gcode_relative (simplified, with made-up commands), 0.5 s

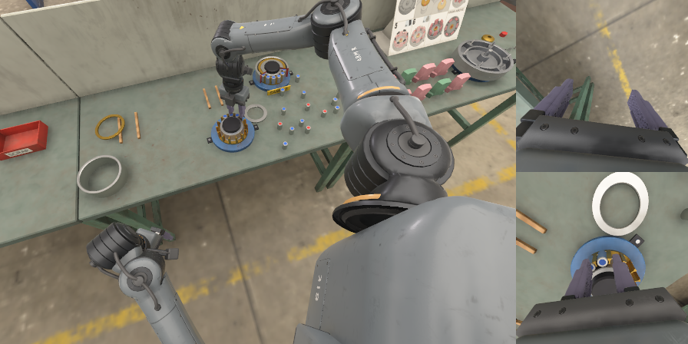R 424 -596 73, 0 0 -100, -99 11 -1, 36. L 462 -35 85, 0 0 -100, 0 100 0, 94. Base. Head -73 64. Camera 178 -59 739, 12 -42 -90, -96 -29 0

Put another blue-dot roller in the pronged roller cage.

T1 G91 G1 X-60.6 Y-36.8 Z18.8 A0.4 B0.1 C-7.2 S36.3
